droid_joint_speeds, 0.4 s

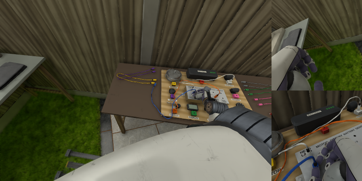R joints -30 9 45 115 29 -43 54, 338 -546 868, 65 17 -74, 26 -97 1, 0, tips 18 37 107, 18 59 109, 7 45 63, -10 43 56, -22 42 50. L joints -19 63 51 125 73 -92 12, 390 470 1136, 0 0 -100, -100 1 0, 10, tips 17 -29 107, 18 -65 108, 6 -43 74, -10 -40 66, -21 -40 59. Torso joints 774. Base. Head -22 55. Camera 117 -26 1475, 53 -22 -82, -38 -93 0

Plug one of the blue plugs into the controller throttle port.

[-0.31, 0.42, -0.13, -0.16, 0.62, 0.30, -0.28, 1.00, 0.000, 0.000, 0.000, 0.000, 0.000, 0.000, 0.000, 0.000, 0.000, 0.000, 0.000, 0.000, 0.000, 0.000, 0.000, 0.00, 0.01, -0.01, -0.02, 0.01, 0.01, -0.01, 0.90, 0.000, 0.000, 0.000, 0.000, 0.000, 0.000, 0.000, 0.000, 0.000, 0.000, 0.000, 0.000, 0.000, 0.000, 0.000, -0.003, 0.000, 0.000, 0.000, 0.00, 0.00]
